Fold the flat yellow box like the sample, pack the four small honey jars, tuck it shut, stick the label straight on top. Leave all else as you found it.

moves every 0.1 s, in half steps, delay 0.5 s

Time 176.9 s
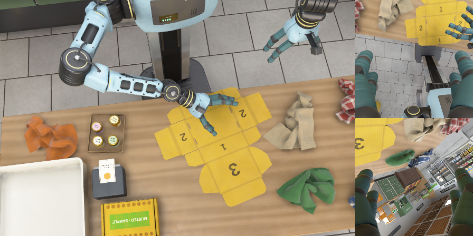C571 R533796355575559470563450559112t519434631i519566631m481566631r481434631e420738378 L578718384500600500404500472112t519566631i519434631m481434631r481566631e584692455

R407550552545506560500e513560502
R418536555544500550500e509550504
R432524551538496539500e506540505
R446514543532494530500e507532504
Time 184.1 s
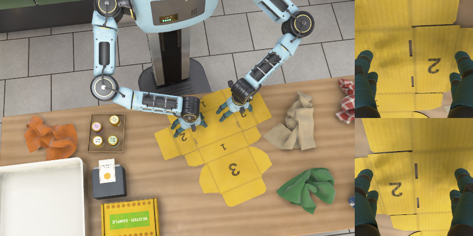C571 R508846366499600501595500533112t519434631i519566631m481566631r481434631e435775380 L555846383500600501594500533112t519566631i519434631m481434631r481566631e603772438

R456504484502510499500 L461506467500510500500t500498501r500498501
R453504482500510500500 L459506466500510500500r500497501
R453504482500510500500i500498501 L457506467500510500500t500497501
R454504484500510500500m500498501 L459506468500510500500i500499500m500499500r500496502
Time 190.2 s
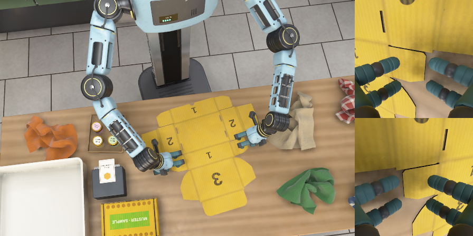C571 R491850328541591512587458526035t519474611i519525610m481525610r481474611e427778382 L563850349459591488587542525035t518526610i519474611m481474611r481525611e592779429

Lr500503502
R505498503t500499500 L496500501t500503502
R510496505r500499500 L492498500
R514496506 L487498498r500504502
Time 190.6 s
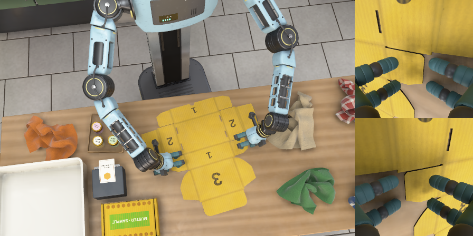C571 R491851328540591512587458526036t519474610i519526611m481526611r481474610e427778382 L563851349460591488587542525035t518525610i519474611m481474611r481525610e592779429

R514496506 L483500499
R512498505 L483500499
R510498505 L485500498
R506490505 L487494500
R504482505 L490484501t500502501
R506470505 L490472501
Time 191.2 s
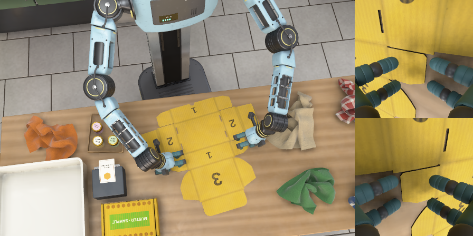C571 R493851328540591512587458526036t519474610i519526611m481526611r481474611e428778382 L562850348460591488587542525037t518526611i519474611m481474611r481527611e591778429

R510462505 L490460501t500501500r500501500
R515454508e497478490 L483454499t500498499i500502499m500502499r500498499
R524450510 L476450497t500496498i500505498m500505498r500494497
R533450513 L465450494
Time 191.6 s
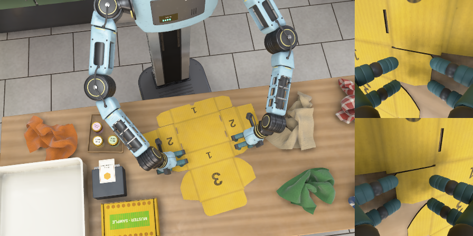C571 R494850329540591511587458526036t519474611i519526611m481526611r481474611e428778382 L560850348460591488587542525037t518527612i519474611m481474611r481527612e591778428

R542454515 L455452490
R553460518 L444460487
R560468520 L437468483t500498499
R567480522t500499501 L430482483t500500501i500499501m500498501r500499500
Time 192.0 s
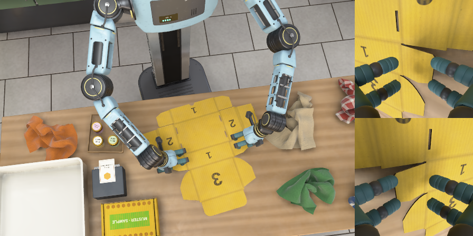C571 R495843329540591511587458526036t519473611i519526611m481526611r481474611e426775381 L559843348460591488587542525036t518527612i519475610m481476610r481527612e593776429

R567490522r500499501 L432490482i500498501e464494471
R546490516 L453490489t500502501m500497501r500502501
R514488506 L485486498i500498501
R464492492 L535490513t500503501r500502501
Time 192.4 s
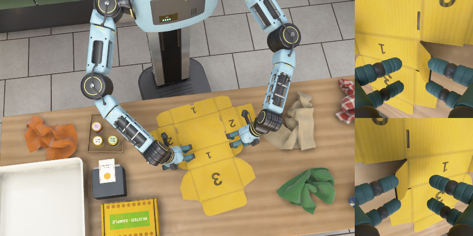C571 R503836331540591511587459526036t519474610i519526611m481526611r481474610e428772379 L552836346460591488587542525029t518523609i519478609m481479609r481523609e591774426

R422504481 L576502526t500502501i500497501m500497501r500503501
R404532478 L593532533t500502501
R410556478e472514510 L586556531
R439554484 L561554522
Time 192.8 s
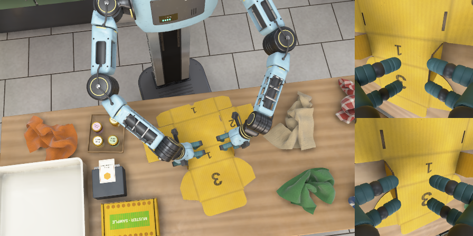C571 R511834333540591512587458526036t519474611i519526611m481526611r481474611e433772379 L544834343460591488587542525031t518524610i519477610m481476610r481524609e587773423

L532534511
R487514498
R494502502
hold
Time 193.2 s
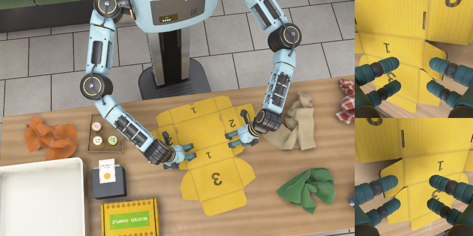C571 R498838330541591512587458526037t519473611i519526611m481526611r481473611e426773380 L556838347459591488587542525036t518526611i519474611m481474611r481526610e593774428

hold
R514506506 L482508497
R528514511 L464514492
R544508514 L449508488
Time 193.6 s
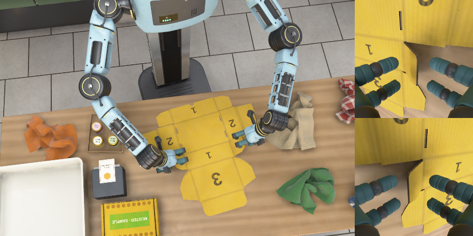C571 R494842329541591512587458526037t519473611i519526611m481526611r481473611e425774381 L560842348459591488587542525036t518526611i519474611m481474611r481526610e594776429

R553496518499500498500 L442494486499500502500
R562486521502500491500 L435484484498500507500
R569482524504500484500 L430482483494500516500
R569490524507500475500 L428492481492500523500
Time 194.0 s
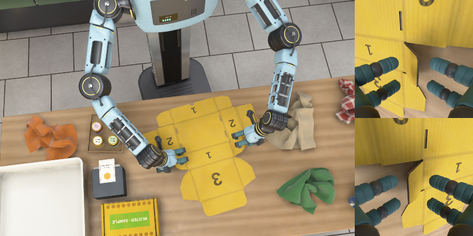C571 R496843329540591512587458526037t519473611i519526611m481526611r481473611e426774381 L558843347459591488587542525036t518526611i519474611m481474611r481526610e592776428

R565502523508500471500 L435504484492500529500e468520491
R554516520509500472500 L444516487491500528500e469522492
R542524515508502477500 L457524489492498523500
R529528513504502484500t500501499 L471526494494498516500
